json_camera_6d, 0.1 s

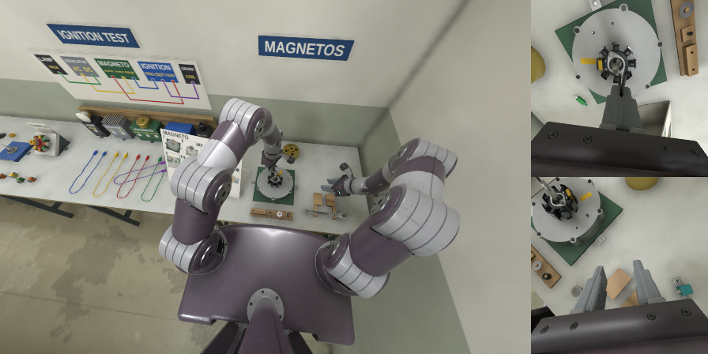R 294 37 847, -43 1 90, 73 -59 35, 40. L 29 -39 858, 0 50 87, -63 68 -39, 3. Base. Camera 1688, 0 -50 -87
{"right": {"position": [0.294, 0.037, 0.847], "rotation": [-0.538, -0.805, -0.249, 0.726, -0.593, 0.348], "gripper": 0.040}, "left": {"position": [0.029, -0.039, 0.858], "rotation": [0.779, 0.541, -0.316, -0.627, 0.676, -0.387], "gripper": 0.003}, "base": [0.000, 0.000, 0.000]}

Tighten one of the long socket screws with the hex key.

{"right": {"position": [0.294, 0.037, 0.846], "rotation": [-0.538, -0.805, -0.249, 0.726, -0.593, 0.348], "gripper": 0.040}, "left": {"position": [0.029, -0.037, 0.861], "rotation": [0.780, 0.541, -0.315, -0.626, 0.677, -0.387], "gripper": 0.000}, "base": [0.000, 0.000, 0.000]}
